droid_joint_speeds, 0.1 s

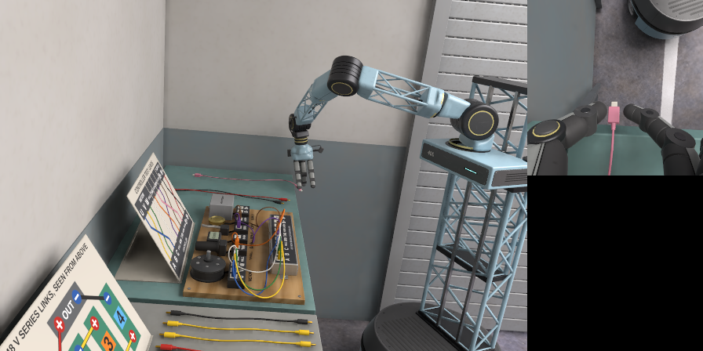R joints 22 74 -52 91 -119 -57 15, 425 -573 843, -14 8 -99, 35 93 3, 21, tips 0 -23 176, 30 124 157, 0 21 178, -30 125 157. Torso joints 626. Base. Camera 1511 1387 1612, -39 -86 -32, -92 38 8

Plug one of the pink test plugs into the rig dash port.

[0.04, 0.10, 0.04, -0.25, 0.00, -0.08, 0.07, 0.81, 0.000, 0.000, 0.000, 0.000, 0.000, 0.000, 0.000, 0.000, 0.000, 0.000, 0.000, 0.000, 0.001, 0.000, 0.000, 0.00]
